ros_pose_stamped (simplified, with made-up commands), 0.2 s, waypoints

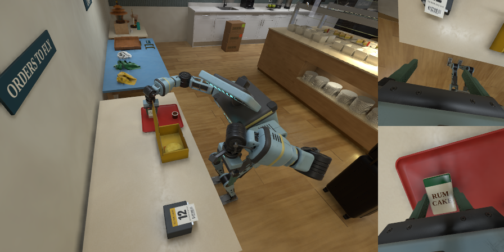R 626 -369 25, 0 -15 -99, -100 6 -1, 58. L 414 394 263, 0 0 -100, 0 -100 0, 110. Base. Camera 712 734 893, -25 -69 -68, -95 30 5
right_pose: {position: {x: 0.6255, y: -0.3691, z: 0.0255}, orientation: {x: 0.682, y: -0.727, z: 0.053, w: 0.052}}
right_gripper: {position: 0.0584}
left_pose: {position: {x: 0.4137, y: 0.3936, z: 0.2634}, orientation: {x: 1.000, y: 0.000, z: 0.000, w: 0.000}}
left_gripper: {position: 0.1100}
base: {forward: 0.0000, left: 0.0000, turn_left: 0.000}

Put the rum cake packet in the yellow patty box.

right_pose: {position: {x: 0.6255, y: -0.3691, z: 0.0274}, orientation: {x: 0.682, y: -0.728, z: 0.053, w: 0.053}}
right_gripper: {position: 0.0567}
base: {forward: 0.0001, left: 0.0002, turn_left: 0.000}
